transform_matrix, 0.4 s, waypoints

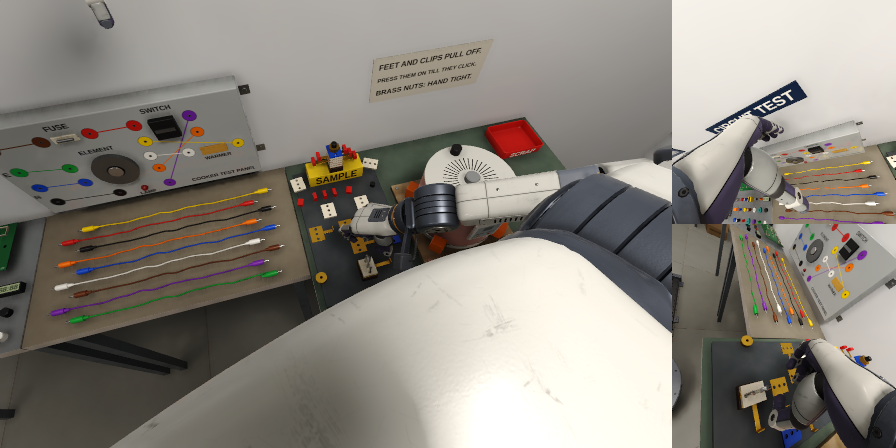R 328 -267 871, -2 0 -100, 86 52 -2, 26, tips 16 19 106, 16 75 108, 6 44 74, -10 41 65, -22 39 59. L 624 -35 1321, 0 0 -100, -100 0 0, 96, tips 15 12 123, 21 -106 124, 4 -106 125, -13 -107 122, -28 -104 102. Base. Head -34 60. Camera 105 -37 1521, 41 -28 -87, -56 -83 0
right matrix: -0.517 0.856 -0.021 0.328 0.856 0.517 0.004 -0.267 0.014 -0.016 -1.000 0.871; gripper: 0.026; thumb: 0.016 0.019 0.106; index: 0.016 0.075 0.108; middle: 0.006 0.044 0.074; ring: -0.010 0.041 0.065; little: -0.022 0.039 0.059
left matrix: 0.001 -1.000 0.000 0.624 -1.000 -0.001 0.001 -0.035 -0.001 0.000 -1.000 1.321; gripper: 0.096; thumb: 0.015 0.012 0.123; index: 0.021 -0.106 0.124; middle: 0.004 -0.106 0.125; ring: -0.013 -0.107 0.122; little: -0.028 -0.104 0.102
base: 0.000 0.000 0.000
head: -0.594 1.052

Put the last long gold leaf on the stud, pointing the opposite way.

right matrix: -0.842 0.539 -0.017 0.349 0.539 0.842 0.001 -0.273 0.014 -0.008 -1.000 0.865; middle: 0.006 0.043 0.075; ring: -0.010 0.040 0.066; little: -0.021 0.040 0.059
left matrix: 0.001 -1.000 0.000 0.624 -1.000 -0.001 0.000 -0.035 0.000 0.000 -1.000 1.322
head: -0.596 1.050
